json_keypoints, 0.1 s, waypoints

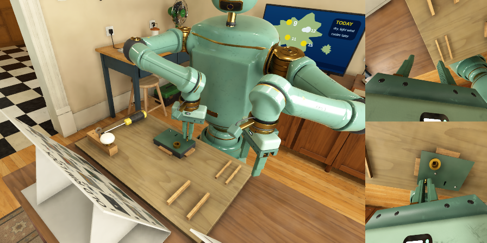R 422 62 70, -1 0 -100, 41 -91 0, 8. L 469 311 128, 0 -1 -100, -61 -79 0, 59. Base. Camera 938 426 551, -66 -50 -56, -62 78 4
{"right": {"points": [423.3, 62.8, 190.0, 416.6, 75.1, 70.0, 428.2, 49.6, 70.0]}, "left": {"points": [468.3, 311.7, 247.9, 444.7, 279.2, 128.1, 493.2, 341.9, 127.7]}, "base": [0.0, 0.0, 0.000]}

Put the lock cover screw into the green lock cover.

{"right": {"points": [422.7, 62.4, 188.0, 418.3, 71.5, 68.0, 426.5, 53.2, 68.0]}, "left": {"points": [467.9, 310.2, 247.2, 443.9, 279.1, 127.1, 493.1, 341.3, 127.3]}, "base": [-0.3, 0.0, 0.000]}
